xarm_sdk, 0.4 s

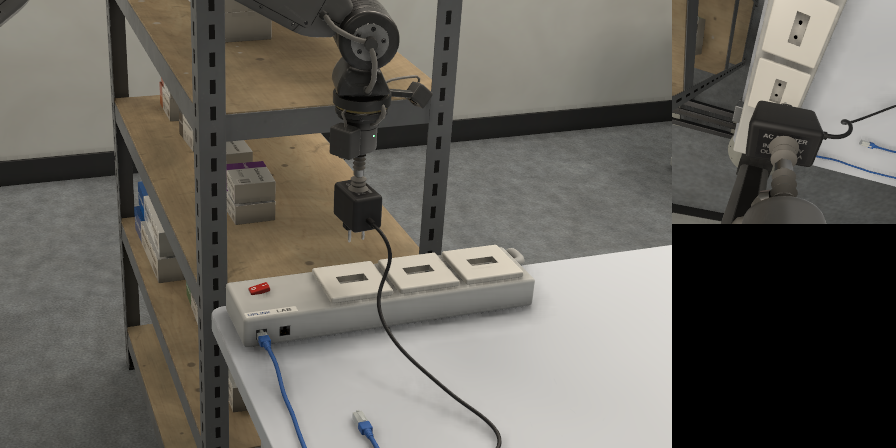R 640 42 184, 0 0 -100, 54 -84 0, 0. Camera 193 -1141 751, 30 85 -44, 95 -32 3
arm.set_servo_cartesian([640.5, 42.3, 183.8, 179.9, -0.3, 32.4])
arm.set_gripper_position(0)

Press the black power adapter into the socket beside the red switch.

arm.set_servo_cartesian([638.5, 52.0, 172.2, 179.9, -0.3, 26.7])
